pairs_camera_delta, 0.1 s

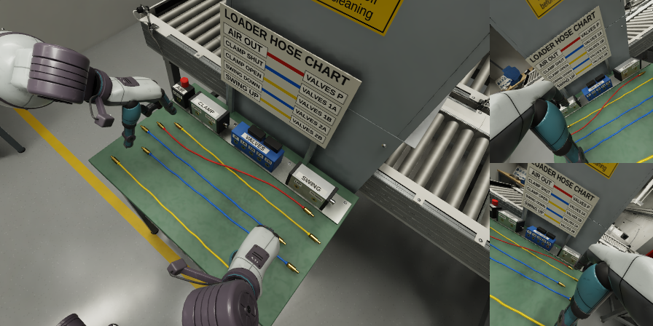R 16 207 646, -4 40 92, 64 -69 33, 83, tips 21 -14 152, 22 125 154, 8 54 93. L -231 -96 711, -6 50 86, -65 64 -42, 83, tips 21 14 152, 22 -126 154, 8 -54 93. Base. Camera 1746, 6 -50 -86

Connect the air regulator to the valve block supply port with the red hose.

R: position x=-21 y=-23 z=+9 rotation rx=+1.1 ry=+0.7 rz=-2.9 grip=+1 thumb thumb_x=+0 thumb_y=+0 thumb_z=+0 index index_x=+0 index_y=+4 index_z=-2 middle middle_x=+0 middle_y=+0 middle_z=+0 | L: position x=+0 y=+0 z=+0 rotation rx=+0.0 ry=+0.0 rz=-0.1 grip=+1 thumb thumb_x=+0 thumb_y=+0 thumb_z=+0 index index_x=+0 index_y=-4 index_z=-2 middle middle_x=+0 middle_y=+0 middle_z=+0 | base forward=+0 left=+0 turn_left=+0.0
